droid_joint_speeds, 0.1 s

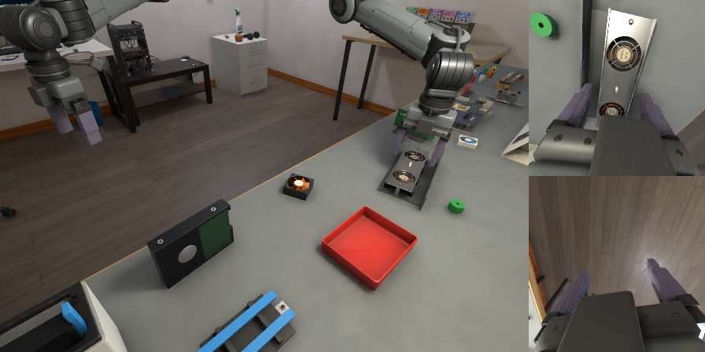R joints 25 -4 -9 60 1 -85 9, 562 -152 145, 0 0 -100, 0 -100 0, 94. L joints -15 -2 64 88 -51 -74 -21, 143 531 67, -1 0 -100, -13 -99 0, 77. Torso joints 746. Base. Camera 838 474 439, -70 -38 -61, -48 88 1

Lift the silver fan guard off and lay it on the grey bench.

[-0.01, 0.00, 0.00, 0.01, 0.00, 0.00, 0.00, 0.00, -0.13, 0.13, -0.29, -0.25, 0.33, 0.28, -0.06, 0.18, 0.000, 0.000, 0.000, 0.00]
